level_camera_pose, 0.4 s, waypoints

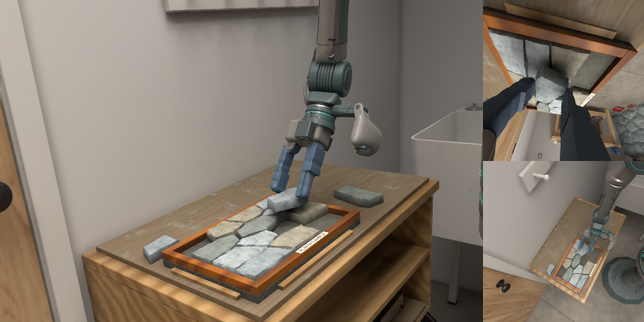R 87 307 827, -35 82 -46, 72 -8 -69, 49. Base. Camera 397, -3 27 96, 100 9 0
R522577457465582454572492431049 B500500500

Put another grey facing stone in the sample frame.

R520578446481582446590492457039
